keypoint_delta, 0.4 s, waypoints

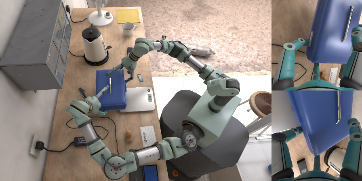R -77 852 631, -53 81 -23, -74 -32 58, 109, tips 0 -50 146, 80 46 142, -39 25 148. L -176 854 444, 22 80 56, 45 -59 67, 102, tips 0 99 137, 26 -13 146, -43 -25 147. Camera 962, 2 85 52, 100 -3 0

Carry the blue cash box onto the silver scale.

R591495476484493506510505494t500508500i500500500m518489496 L591494492500503492507493512t500502500i497497502m511518498
